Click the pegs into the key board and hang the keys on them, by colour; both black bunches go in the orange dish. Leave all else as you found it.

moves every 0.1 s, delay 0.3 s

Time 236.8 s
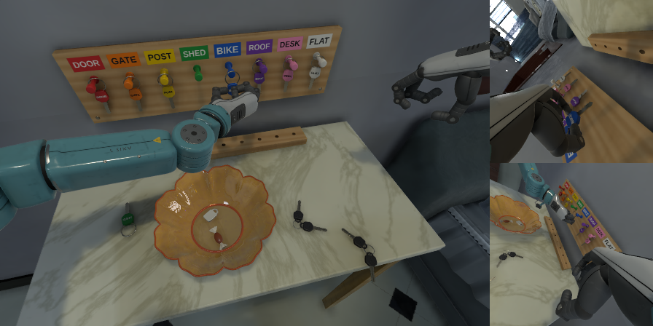C549 R584566338500600500423500564020t517522606i517572608m506543574e637536264 L497572372477500597403500477011t517472607i518436608m506456566e424554284 E487549

L496501514500500501500
L498503510
L499505506t501499499i500503498
L499505502t500499500i500501500
Lt500501500i500499500
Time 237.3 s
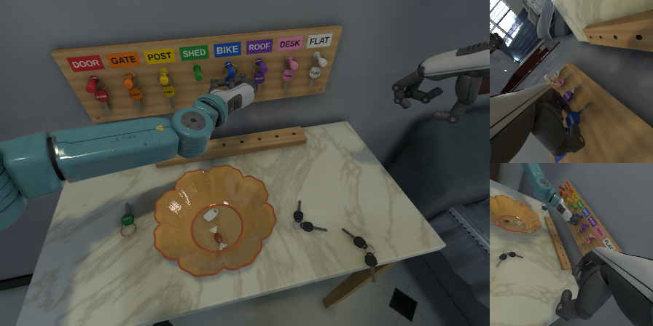C549 R584566338500600500423500564020t517522606i517572608m506543574e637536264 L496572381477500597403500477011t517472607i518436608m506456566e427553285 E487549

L500501500t499502500i500499500
Lt499503500i500498500
Lt499503500i500498500
Lt499505500i499494500m500500501
Lt500503500m500500505
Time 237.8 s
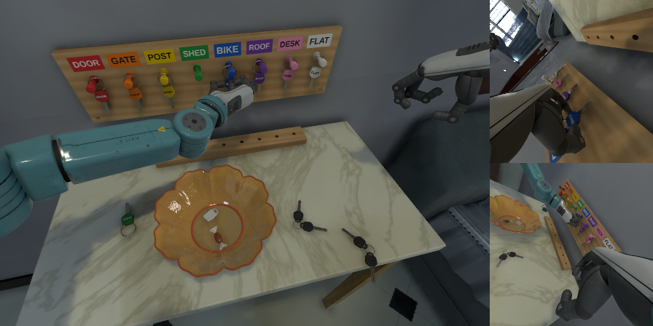C549 R584566338500600500423500564020t517522606i517572608m506543574e637536264 L495574381477500597403500477013t517473607i518434608m506456566e428554285 E487549

Lm500500506
Lm500500506
Lm500500504
hold
hold
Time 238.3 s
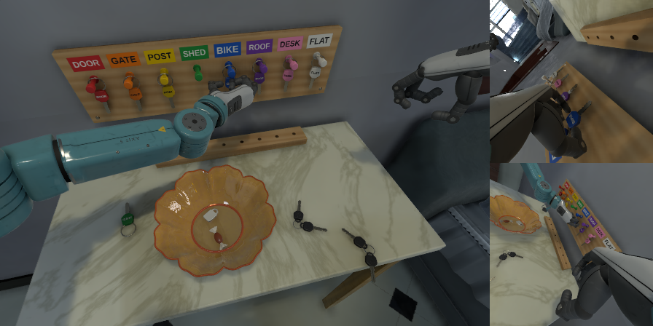C549 R584566338500600500423500564020t517522606i517572608m506543574e637536264 L495574381477500597403500477021t517478607i517428608m506457571e428554285 E487549

Lm500500501
hold
hold
L501500494
L503500486
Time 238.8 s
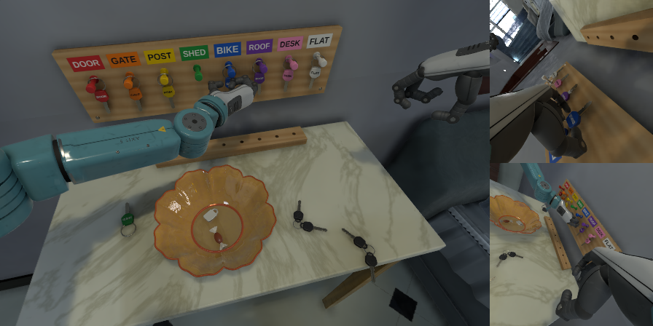C549 R584566338500600500423500564020t517522606i517572608m506543574e637536264 L495574381477500597403500477021t517478607i517428608m506457574e428554285 E487549

L499503478498499499500
L492507474495497499500
L479513474491495499500
L468519477488493499500e473492491
L461522480485493498500e471491489
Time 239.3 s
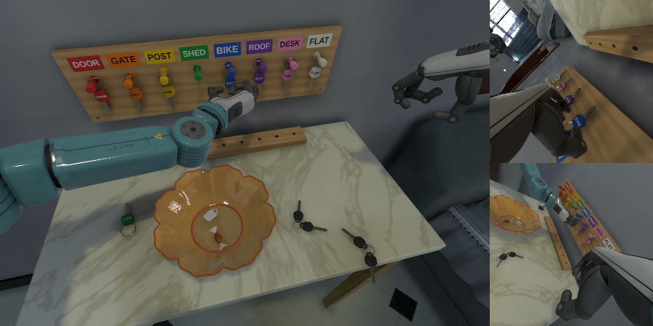C549 R584566338500600500423500564020t517522606i517572608m506543574e637536264 L494575373475504597403500475021t517478607i517428608m506457574e423554284 E487549

L459523482484493497500e471491487
L459524481483493497500
L460523480483493497500
L462522479483494497500
L463522478482495497500
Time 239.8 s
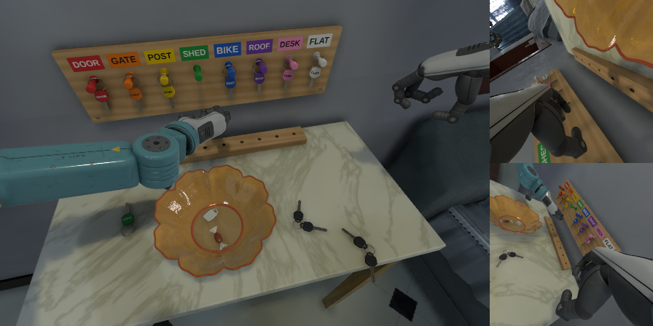C549 R584566338500600500423500564020t517522606i517572608m506543574e637536264 L477586362465527590406496465021t517478607i517428608m506457574e411551279 E487549

L465520477482495496500e476485483
L467519475482496495500e478484483
L470517473482497495500
L472515471483498494500
L474513470483498493500
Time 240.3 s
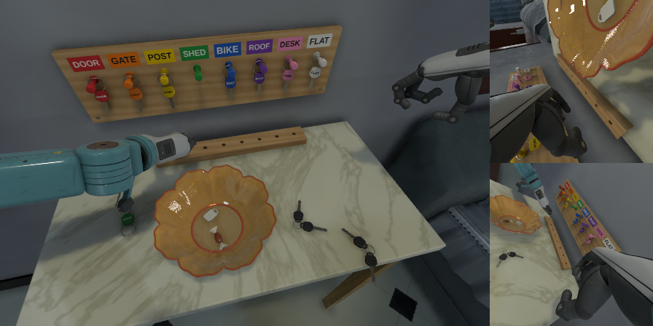C549 R584566338500600500423500564020t517522606i517572608m506543574e637536264 L455600348460558571410489458021t517478607i517428608m506457574e395544268 E487549

L477512469483499493500
L480509469483500492500
L483507469483500491500
L485505470484501490500
L488504471485501489500
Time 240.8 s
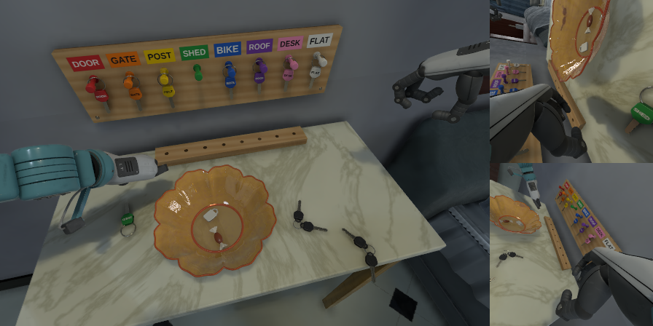C549 R584566338500600500423500564020t517522606i517572608m506543574e637536264 L443607332467579551409488460021t517478607i517428608m506457574e386539258 E487549

L490508474486501488500e490500481
L492513479488501488500
L495514488492501491500
L498513497496501496500
L500508501
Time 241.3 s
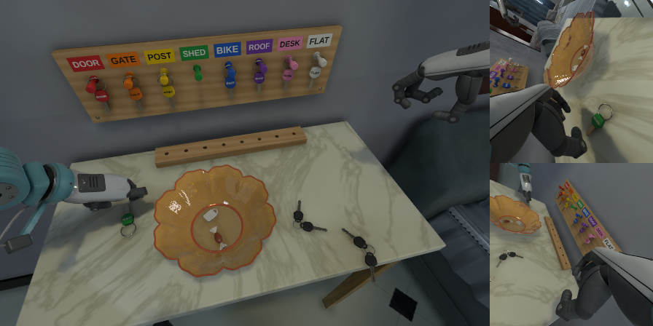C549 R584566338500600500423500564020t517522606i517572608m506543574e637536264 L437612316487596526407497464021t517478607i517428608m506457574e379535246 E487549

L500503501
hold
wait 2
L500510500
L500520501500499499500
L499522502
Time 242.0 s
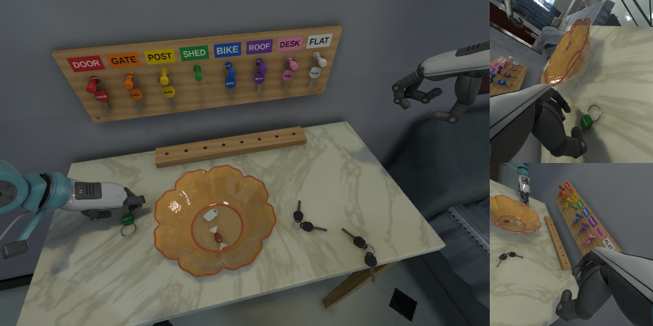C549 R584566338500600500423500564020t517522606i517572608m506543574e637536264 L437616315491597523407499465021t517478607i517428608m506457574e379537246 E487549

L499517502t500497500i500503500
L500512501t501495500i501506500
L500508500
L500504500i501506500
L500502500i501506500
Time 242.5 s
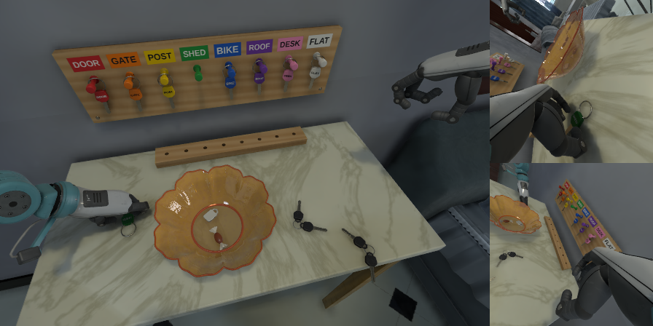C549 R584566338500600500423500564020t517522606i517572608m506543574e637536264 L436624315491597523407500464020t517478607i517429608m506457574e380541248 E487549

Li500503500
Lt499501499i500501499m500500499
L499502499t499499498i500502498m500500497
hold
Lt500496499i500504499m500500497
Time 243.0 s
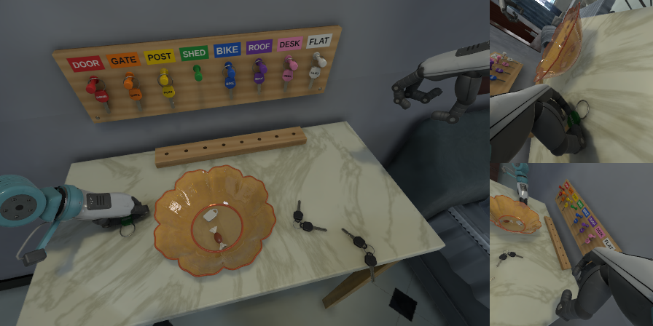C549 R584566338500600500423500564020t517522606i517572608m506543574e637536264 L436626316491597523407501464013t518474607i518436608m506457574e380543248 E487549

Lm500500497
L500500500m500500497
L500497500m500500497
L500493501500501501500m500500497e501492503
L501489503502506505500e502489505
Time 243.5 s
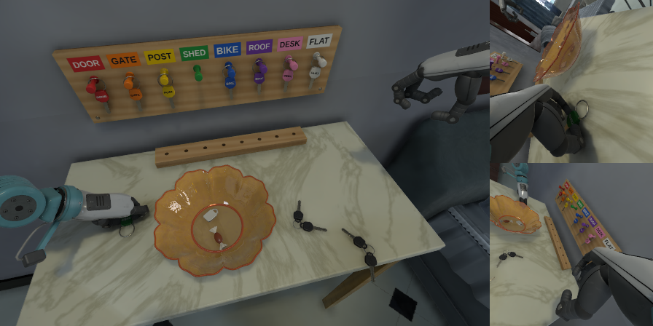C549 R584566338500600500423500564020t517522606i517572608m506543574e637536264 L436626315491597523407500464012t517473606i518436608m506457570e380543248 E487549

L502488505503511509500t500499499m500499498
L502491506504514511500m500499500
L501495507504515512500i501504499m500500501
L501498507504515512500
L502498508504515512500
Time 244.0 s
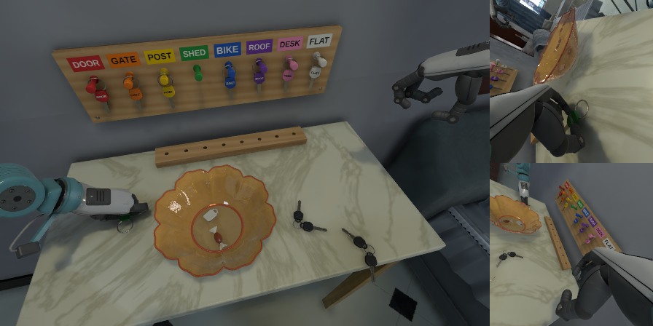C549 R584566338500600500423500564020t517522606i517572608m506543574e637536264 L436621317484595528403491477012t517473607i517435608m506456566e382538251 E487549

L502498508504515512500
L502498509504515512500
L501499509504515512500e510492513
L501499509504515512500e511491514
L502498510504515512500
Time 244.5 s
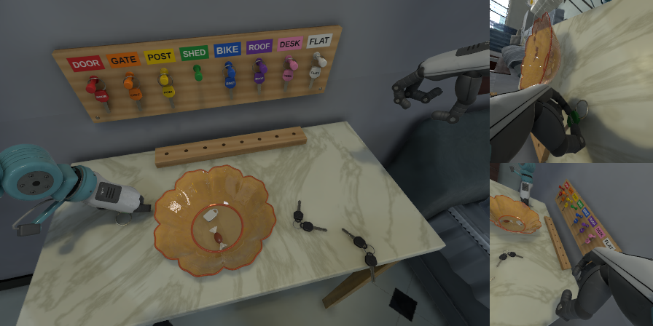C549 R584566338500600500423500564020t517522606i517572608m506543574e637536264 L437620321474588540404472500012t517473607i518436608m506456567e385536256 E487549

L503497510504515512500
L502496511504515513500
L502497511504515513500
L503496511504515512500
L504495512504515512500
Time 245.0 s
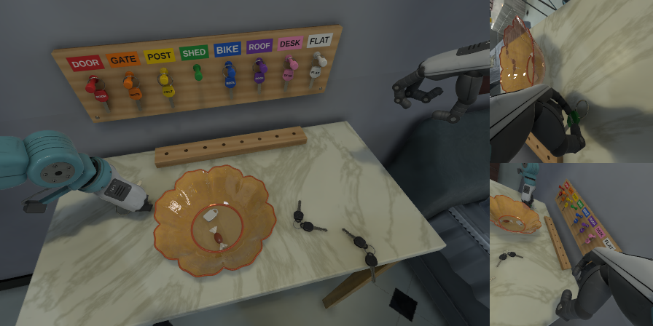C549 R584566338500600500423500564020t517522606i517572608m506543574e637536264 L438618328468577555418448525012t517473607i518436608m506456567e392532265 E487549

L504495512503514513500e511501510
L505495512503514513500
L505494512504515513500
L505493513504515513500
L506492513503514513500
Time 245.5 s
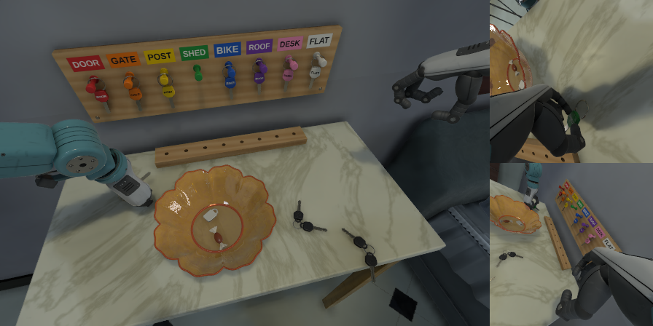C549 R584566338500600500423500564020t517522606i517572608m506543574e637536264 L439616335469566568441430541012t517473607i518436608m506456567e398531271 E487549

L507492513503514513500
L508492513503514513500
L507492512503512513500
L505494508502508508500
L502498503501503503500
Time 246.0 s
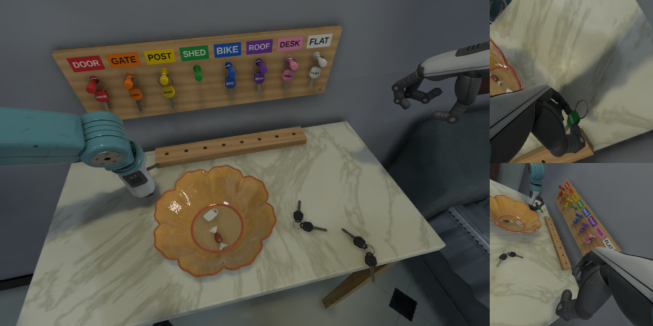C549 R584566338500600500423500564020t517522606i517572608m506543574e637536264 L443611342474554580472417548012t517473607i518436608m506456567e406527277 E487549

hold
hold
hold
hold
L504495505501506506500e504503503
L508491510502511512500e510502506
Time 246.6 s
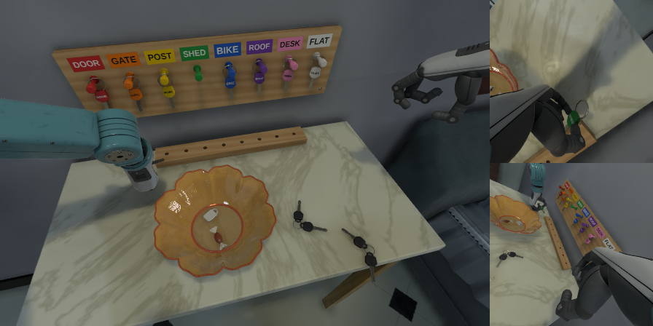C549 R584566338500600500423500564020t517522606i517572608m506543574e637536264 L444610344476551583482414548012t517473607i518436608m506456567e409526278 E487549

L511489513503513514500
L511488513503513514500
L511487513503513515500
L512487512503512515500e518496507
L514486512503512515500e515504507
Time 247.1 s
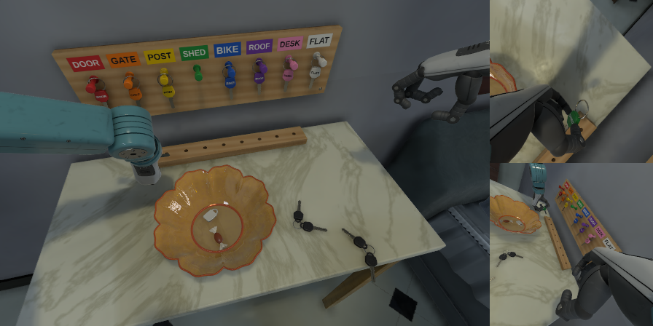C549 R584566338500600500423500564020t517522606i517572608m506543574e637536264 L448605349482544588507411546012t517473607i518436608m506456567e415526281 E487549

L515486511503512516500e511510506
L515486511503512516500e511512506
L516485511503511516500e511511505
L517484510503510516500e514507505
L518483509503510517500e519499505
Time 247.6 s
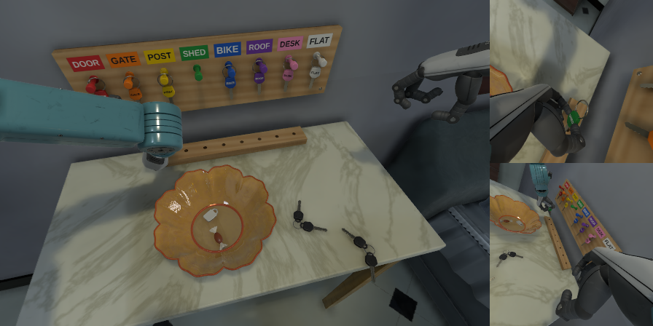C549 R584566338500600500423500564020t517522606i517572608m506543574e637536264 L455598355490537593539416537012t517473607i518436608m506456567e422526284 E487549

L519483508503510517500e521497505
L519482508503510517500e520501505
L520482507503509517500e521499504
L521482506503508517500e523496503
L522481505503507518500e523500503
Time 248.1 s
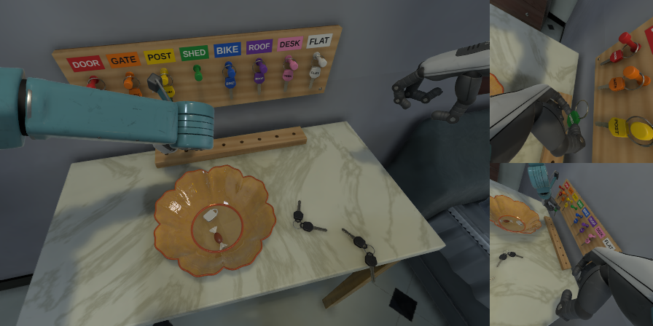C549 R584566338500600500423500564020t517522606i517572608m506543574e637536264 L466588361499530595571433522012t517473607i518436608m506456567e432529288 E487549

L523480504504507518500e521506503
L523480504503507518500e518508502
L522481505503506518500e519510502
L516486507503504513500e515509501
L509492508502502508500e511508501
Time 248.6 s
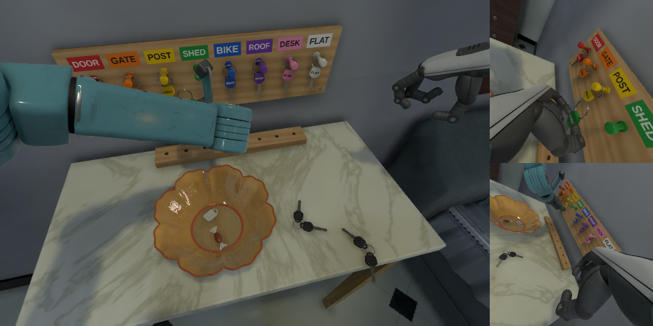C549 R584566338500600500423500564020t517522606i517572608m506543574e637536264 L478577364503526597591459508012t517473607i518436608m506456567e444530289 E487549

L503496505
hold
hold
hold
hold
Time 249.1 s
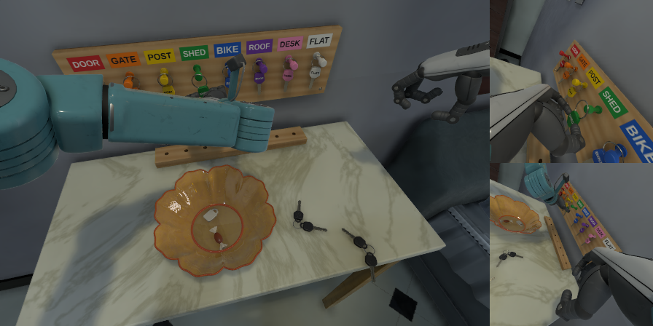C549 R584566338500600500423500564020t517522606i517572608m506543574e637536264 L482573366503524597596472503012t517473607i518436608m506456567e448533290 E487549

L499500505
L498500511e500506500
L497501515e501513501
L496501516e499514500
L496501516e502512500
L497501514e503510500
L498503510e502510500
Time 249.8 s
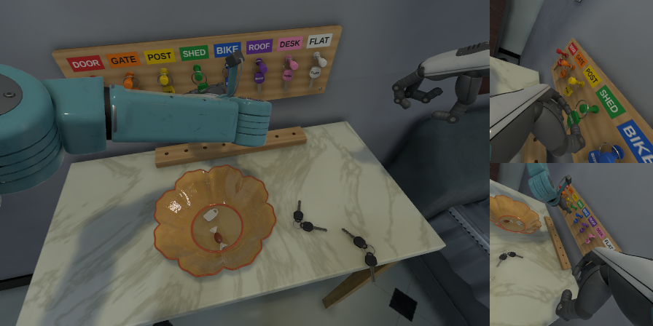C549 R584566338500600500423500564020t517522606i517572608m506543574e637536264 L482573370503524597596472503012t517473607i518436608m506456567e448536290 E487549

L498505506t500499500i500503499m500500501e501509500
L499504502t500499500i500501500m500500501e500508500
L500502500t500501500i500499500m500500499e499507500
L500502500t500502500m500500499e498507499
Lt500503500i500498500e499505499
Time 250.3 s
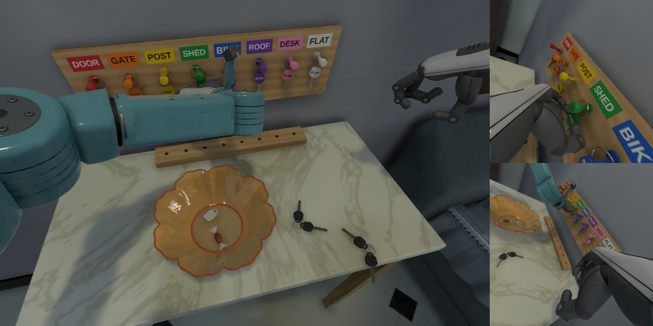C549 R584566338500600500423500564020t517522606i517572608m506543574e637536264 L480575377503524597596472503012t517473607i518436608m506456568e449542290 E487549

Lt500503500i500497499
Lt499505500i499494500m500500501
Lt499503499i499495499m500500504
Lm500500505
Lm500500505
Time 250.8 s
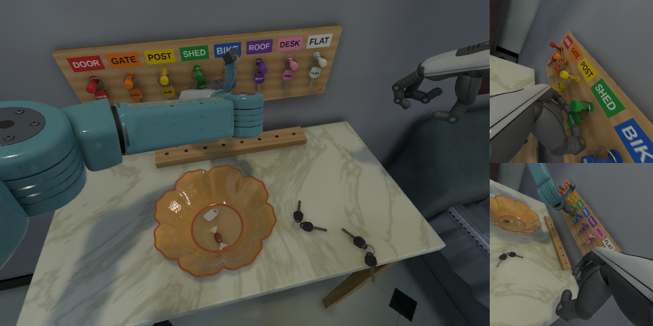C549 R584566338500600500423500564020t517522606i517572608m506543574e637536264 L480575377504524597596472503017t517476607i518432608m506456567e449544290 E487549

Lt500499500m500500504
hold
hold
hold
hold
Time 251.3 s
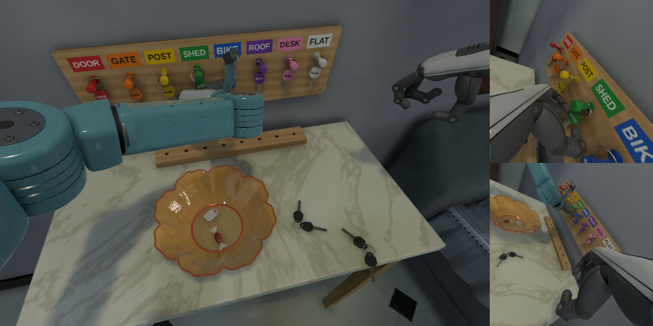C549 R584566338500600500423500564020t517522606i517572608m506543574e637536264 L480576377504524597596472503021t517478606i517428608m506457573e449544290 E487549

hold
hold
R499501499500494500500t500501500i500499499 L502500492e495505500
R498503497500487500500 L503500486500499500500e493509499
R497507494500482500500 L503501486502495496500
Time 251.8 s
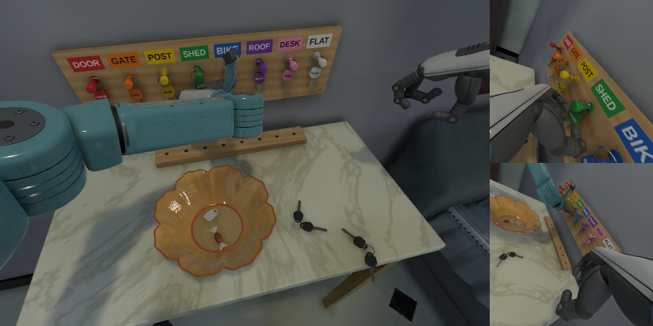C549 R584566338500600500423500564020t517522606i517572608m506543574e637536264 L480575377504524597596472503021t517478606i517428608m506457574e449544290 E487549

R495510491500481500500 L502501490503491493500
R493515488500481500500 L502500491504487490500
R492518486500480500500 L500500490505485489500
R490521483500480500500 L498501488506485488500
R489523480500480500500 L496500488505485488500
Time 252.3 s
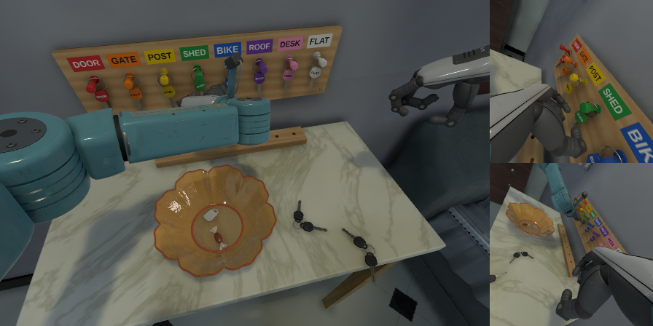C549 R583569336500600500411500545019t517523606i517571607m506543574e637536266 L481575372498522598594467509021t517478606i517428608m506456574e449547289 E487549

R488526479500481500500 L494499488505485488500
R488528478500481500500 L494499487505485488500
R488529477499480500500 L492499487505485488500
R488529477499480500500 L490499486505485488500e499499500
R487530478500480500500 L488499486505485489500e495494501
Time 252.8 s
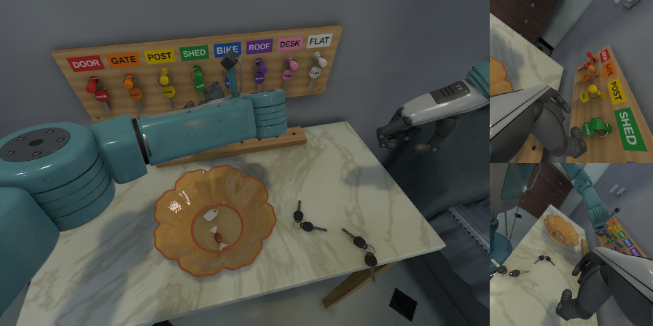C549 R577582325500600500400500506019t517523606i517571607m506543574e637537266 L478575365473515595577444530021t517478606i517428608m506456574e455551288 E487549

R487530478500481500500 L488498486505485489500e493491502
R489530479500481500500 L487498485505485488500e490484503
R490529481500480500500 L485498485505485488500e487479503
R490528483500480500500 L483497484505485488500e485478503
R491527485500481500500 L483498484505485488500e483481501
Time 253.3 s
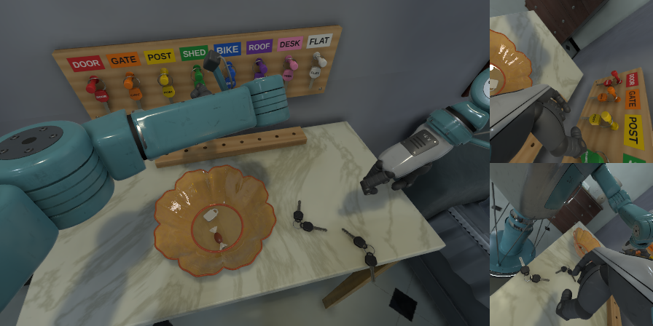C549 R571596314500600500404500473019t517523606i517571607m506543574e636539268 L472574357453514587556428542021t517478606i517428608m506456574e454549289 E487549

R493524488500481500500 L482498484505485488500e480484500
R495521491500481500500e491504518 L481497484505485488500e479487500
R497517494500486500500e492502515 L480497484505485488500e477486499
R499511498500492500500 L479497484505485488500e476484497
R500506499 L479497483504485488500e475482495
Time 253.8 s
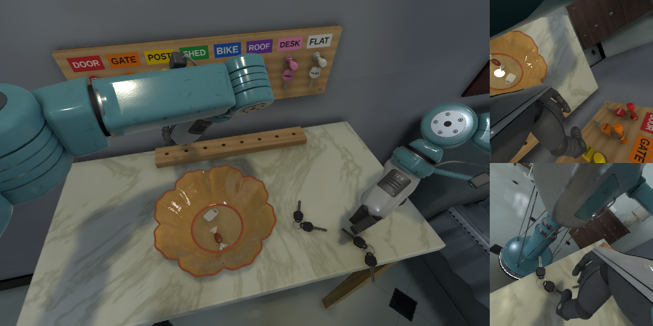C549 R566612305500600500422500438019t517523606i517571607m506543574e631543278 L462573347433519572523413545021t517478606i517428608m506456574e442537290 E487549

L478496483504485488500e474481494
L477497484505485488500e472481492
L477497484505485488500e472480490
L476496483505484488500e471479487
L478496484504485488500e473480486
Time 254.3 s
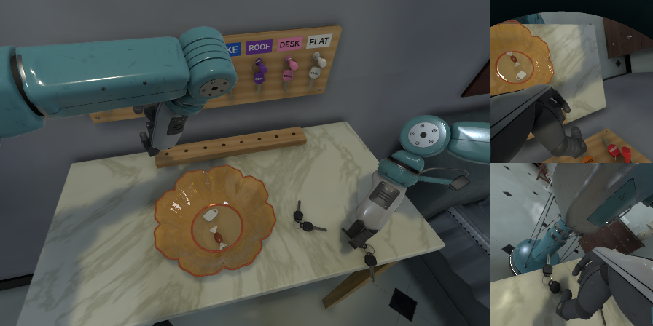C549 R565616304500600500429500430019t517523606i517571607m506543574e630543281 L452572339422528556495408539021t517478606i517428608m506456574e431530288 E487549

L486498490502491492500e484487491
hold
hold
hold
L490498493503494495500e488491492
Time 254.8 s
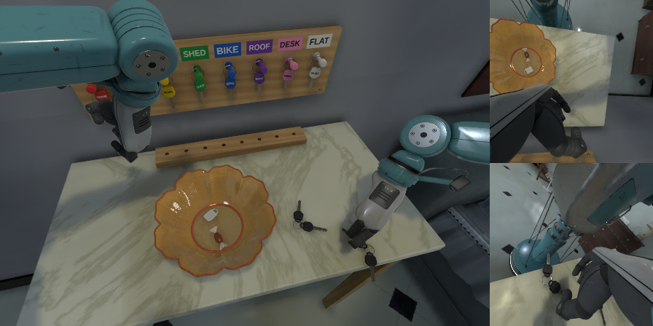C549 R565616304500600500429500430019t517523606i517571607m506543574e630543281 L441571330417540539468409527020t517478606i517428608m506456574e418520281 E487549

L479497486505488491500e474489484
L474496483505485488500e466494479
L475497484505485488500e466499478
L475496484505485488500
L475497484504485488500
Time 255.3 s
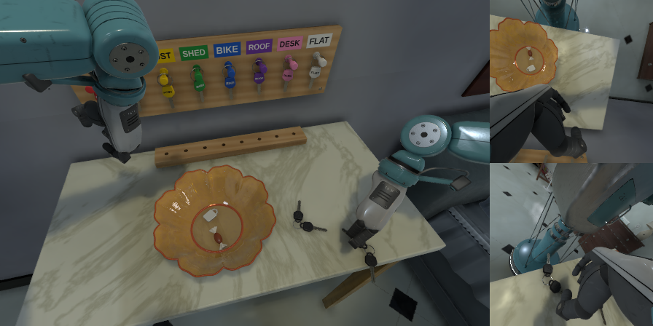C549 R565616304500600500429500430019t517523606i517571607m506543574e630543280 L435570325417546531458411519020t517478606i517428608m506456574e409517276 E487549

L475496484504485488500
L475496484505485488500
L476496485505485488500
L476497485505485489500
L476497486505485489500
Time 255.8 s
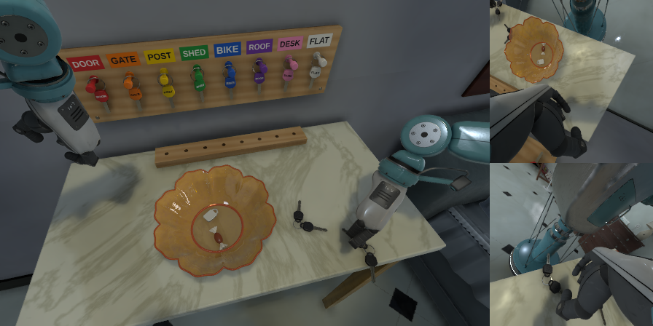C549 R565616304500600500429500430019t517523606i517571607m506543574e630543280 L423569317422561515438421499020t517478606i517428608m506456574e395518265 E487549

L477497486505485488500
L478497486505485488500
L478497486505485488500
L478497488505485488500
L479497488504485489500
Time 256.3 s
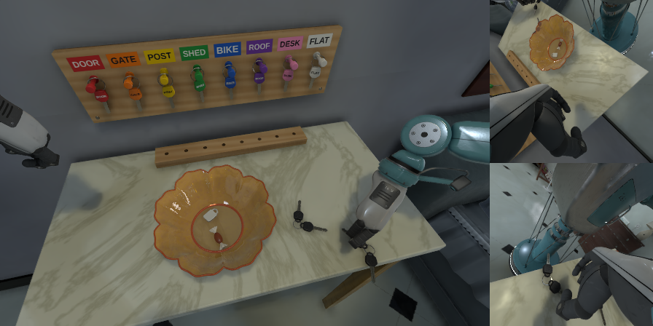C549 R565616304500600500429500430019t517523606i517571607m506543574e630543280 L410568308437577501426440470020t517478606i517428608m506456574e380523245 E487549

L481497489504486489500
L481498489505486488500
L482498490505485488500
L483498490505485488500
L485498491505485488500
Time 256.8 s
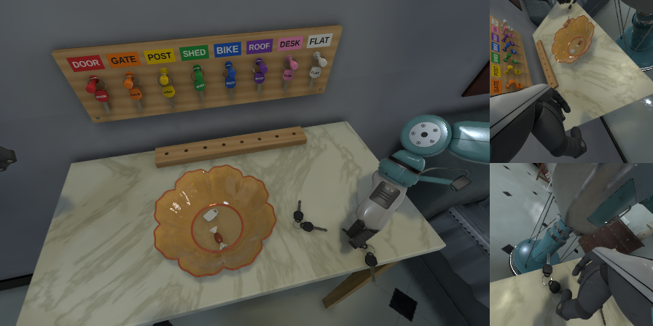C549 R565616304500600500429500430019t517523606i517571607m506543574e630543280 L401567301453588494426457447020t517478606i517428608m506456574e375527231 E487549

L486498492505485489500
L487499493505485489500
L488499493505485488500
L490499494505485488500
L492499495505486489500
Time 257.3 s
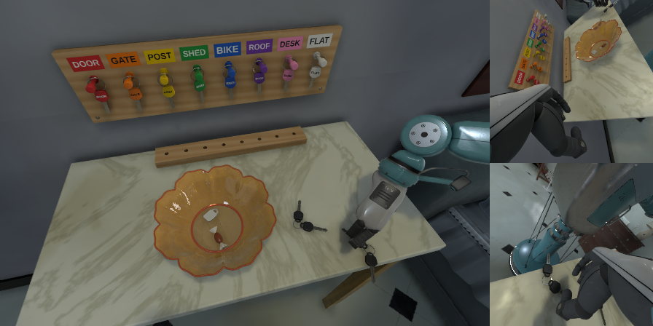C549 R565616304500600500429500430019t517523606i517571607m506543574e630543280 L393566296476597493437479425020t517478606i517428608m506456574e372532216 E487549

L494500496504489491500
L496500498503493494500
L498500499501496497500
hold
hold
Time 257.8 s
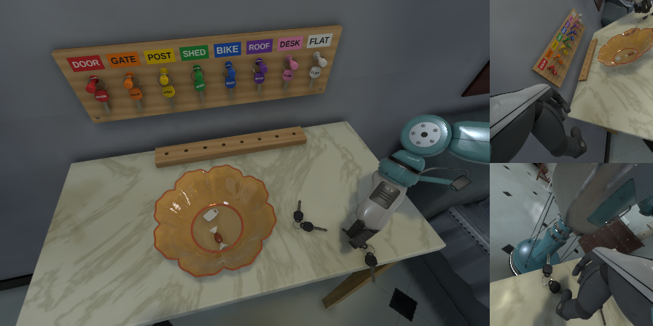C549 R565616304500600500429500430019t517523606i517571607m506543574e630543280 L389566293497600499456498410020t517478606i517428608m506456574e373535205 E487549

R502510498
R504520497500499500500
R504522496
R503517497t500502500i500498500
R502512498t500504500i500495500
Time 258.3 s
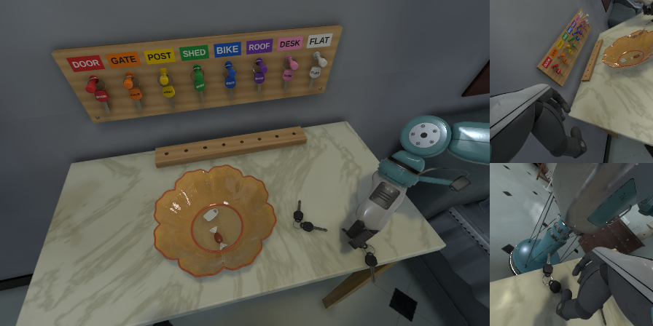C549 R566618303500600500429500430019t517523606i517571607m506543574e630543281 L389566293500600500459500409020t517478606i517428608m506456574e373536204 E487549

R502508499
R501505500t500503500i500495500
Rt500502500i500495500
Rt500502500
R500501500t501502500i501496500
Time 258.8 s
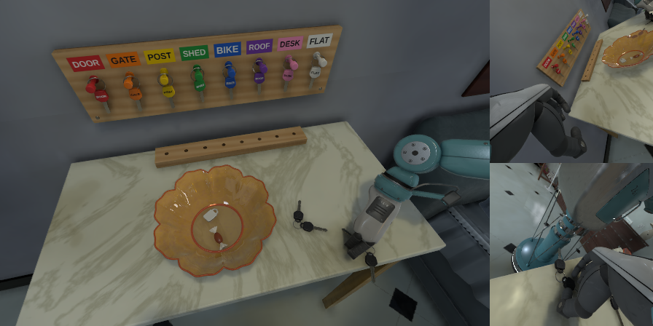C549 R567626302500600500429500429014t517526606i517567607m506543574e629546281 L389566293500600500459500409020t517478606i517428608m506456574e373536204 E487549

Rt500501500i500500501
Rt500500499i500498499m500500499
Rt500501499i500498499m500500497
Rt500503499i500496499
Rm500500497
R500499500m500500497
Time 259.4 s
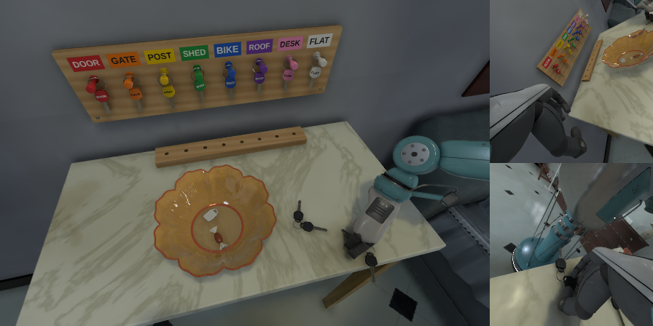C549 R567626302500600500429500429010t517528606i518563607m506543574e629546281 L389566293500600500459500409020t517478606i517428608m506456574e373536204 E487549

R500495500m500500497
R500489500m500500497
R500481501
R500473500i501496498m500500497
R500466500
